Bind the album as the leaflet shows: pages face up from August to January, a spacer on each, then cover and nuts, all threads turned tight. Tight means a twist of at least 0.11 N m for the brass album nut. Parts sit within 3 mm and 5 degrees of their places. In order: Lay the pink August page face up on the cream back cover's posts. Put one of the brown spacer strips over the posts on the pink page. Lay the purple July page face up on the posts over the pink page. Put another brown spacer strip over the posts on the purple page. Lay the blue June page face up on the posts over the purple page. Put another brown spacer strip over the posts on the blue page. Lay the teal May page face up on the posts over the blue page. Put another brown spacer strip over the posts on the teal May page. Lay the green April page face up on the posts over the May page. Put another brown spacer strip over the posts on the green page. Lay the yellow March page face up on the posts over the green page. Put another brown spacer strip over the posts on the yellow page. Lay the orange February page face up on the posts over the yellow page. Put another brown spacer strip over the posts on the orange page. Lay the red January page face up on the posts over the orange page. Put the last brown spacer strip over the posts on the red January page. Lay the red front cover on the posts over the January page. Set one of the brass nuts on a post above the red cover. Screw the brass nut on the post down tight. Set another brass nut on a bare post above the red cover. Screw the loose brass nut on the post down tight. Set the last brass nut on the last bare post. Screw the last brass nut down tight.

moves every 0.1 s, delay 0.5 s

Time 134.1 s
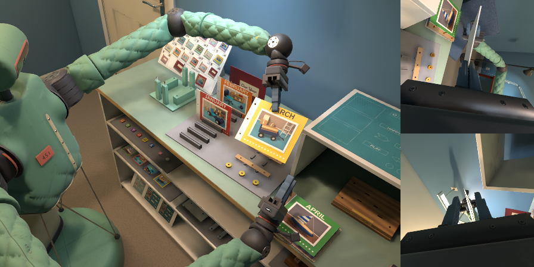C543 R570688407552445565539583539031e436689306 L565665452489558419454425452001e479650584

hold
R499499500
hold
R500497502
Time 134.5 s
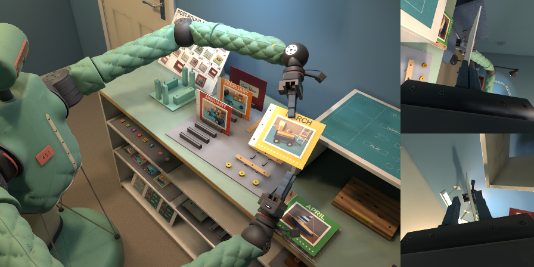C543 R570687409551443564540582541031e437689307 L574665447487550414459418459001e485655576

R502494505
R506490511500500499500
R510485515
R510484516
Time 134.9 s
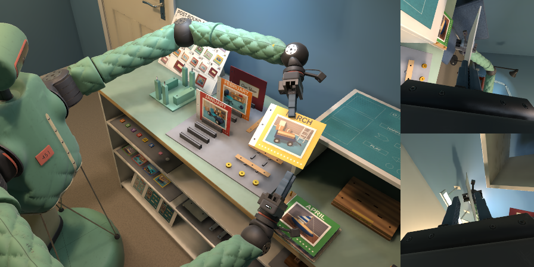C543 R570687409551443564540582541031e437689307 L574665447487550414459419459001e485655576

R508487513
R504492507e511498513 Le505505491
R501495502
hold
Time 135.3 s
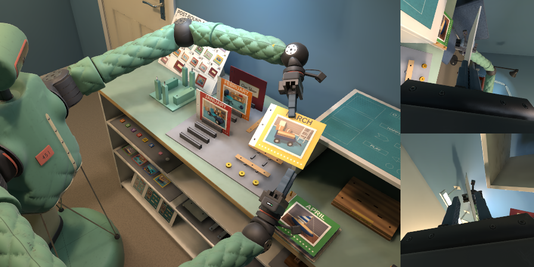C543 R571685411550442564541581541031e438689309 L574665447487550414459419459001e485655576

hold
R498499500500500500469
hold
hold
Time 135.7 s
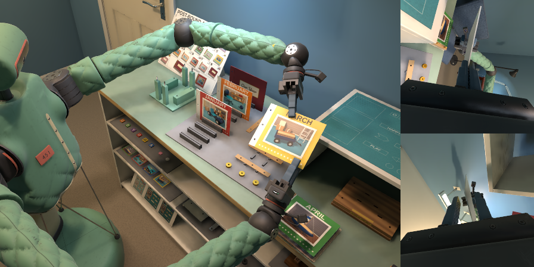C543 R575680416550442564541581541031e442687313 L574665447487550414459419459001e485655576

hold
hold
hold
hold
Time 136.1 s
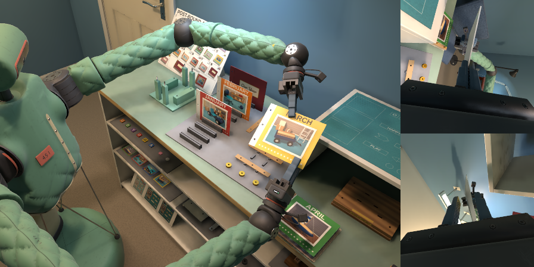C543 R575680416550442564541581541031e442686313 L574665447487550414459419459001e485655576

hold
hold
hold
R498498498
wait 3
L499498500500500500530
hold
hold
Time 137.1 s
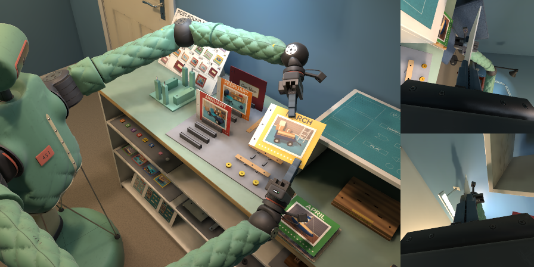C543 R575680416550442564541582541001e442686313 L574665447487550414459418459001e485655576

R499498499 L498498499
hold
hold
L499496502
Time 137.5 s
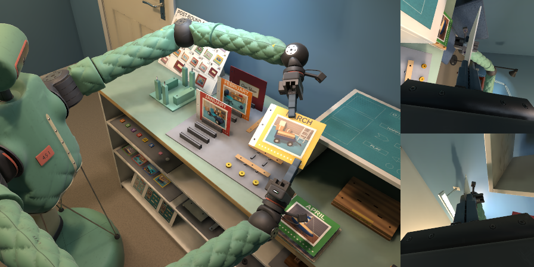C543 R575680416550443564541582541001e442686313 L574665447487549414459418459011e485655576

L500493508
R499500497500500501500 L500494517502500500500
R500504493498501502500 L499499525506501498500
R504510485495502503500 L497510526511503497500
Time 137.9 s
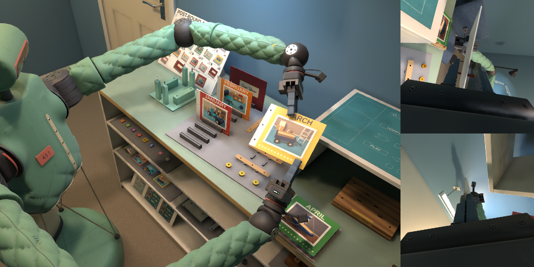C543 R575680416550442564541582541001e442686313 L574665447487549414459418459031e485655576

R507518475492503505500 L494524519516504496500
R510525465489504507500 L493536511519504496500e503491488
R512528460488505509500 L493538509519504495500e504491487
R513530458487506509500 L493538511519504495500e504493487
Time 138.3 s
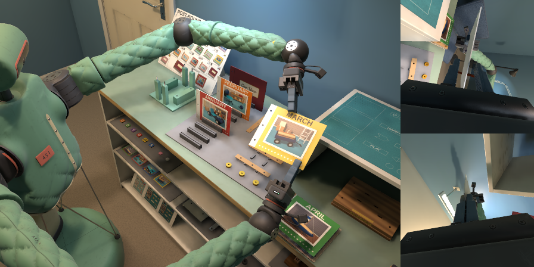C543 R576681415551443565540582541001e442686313 L575664452487551415459419458031e484654578

R513530459486506509500 L493537512518504495500e505495487
R513532459486505510500 L493537512519504495500
R513530458486505510500 L493537512519504495500
R511531460487505509500 L494537512519504495500
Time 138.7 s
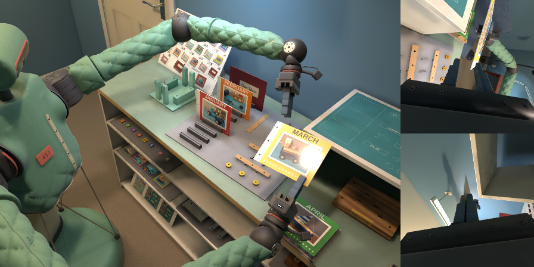C543 R579690404558456568535590528001e438683309 L573675460486569429452433444031e482651579

R510527463488505508500 L494535512518505495500
R508521470490504507500 L494535512518505495500e507494480
R506514479493503505500 L493536513519504495500
R502506490497502502500 L494533512518504495500
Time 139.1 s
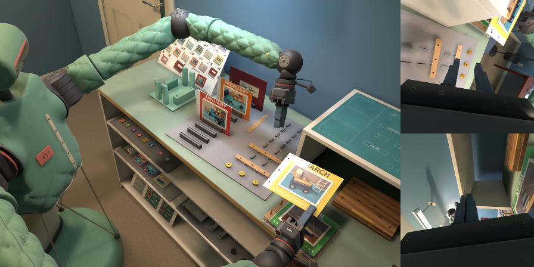C543 R585703387568479570523597507001e434676305 L571692465489586451444453432031e481646578

R500502496499501501500 L494532511517504495500
L496526510514503496500
L496517507510502498500
L498508505506501499500
